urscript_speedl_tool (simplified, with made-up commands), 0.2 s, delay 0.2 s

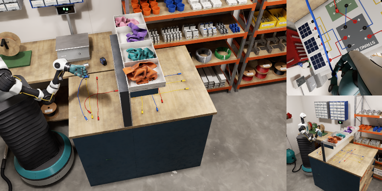R -437 1307 1389, 68 -13 -72, 66 54 53, 2, tips 16 35 106, 18 58 108, 6 45 62, -10 43 56, -22 42 50. Base. Camera 1691, -2 73 68, 100 3 0

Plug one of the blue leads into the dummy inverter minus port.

speedl(in_tool([0.003, 0.005, 0.001, -0.04, 0.00, -0.02]), a=5)
rq_move(255)
set_thumb([0.000, 0.010, -0.010])
set_index([0.000, -0.010, -0.010])
set_middle([0.000, 0.000, 0.000])
set_ring([0.000, 0.000, 0.000])
set_little([0.000, 0.000, 0.000])
set_base([0.000, 0.000, 0.00])
